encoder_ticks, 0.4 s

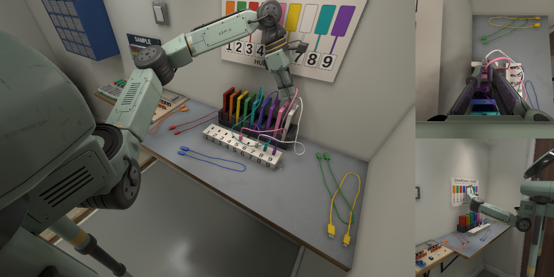R joints -33 107 77 75 -124 -84 -139, 792 -191 211, 0 -49 -87, -100 -1 1, 11. Torso joints 585. Base. Camera 168 -330 534, 58 47 -66, 60 -80 -4
1675,3267,2930,2907,636,1092,468,11,585,0,0,2048

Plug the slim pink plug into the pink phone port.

1677,3276,2937,2905,644,1079,468,7,585,0,0,2048
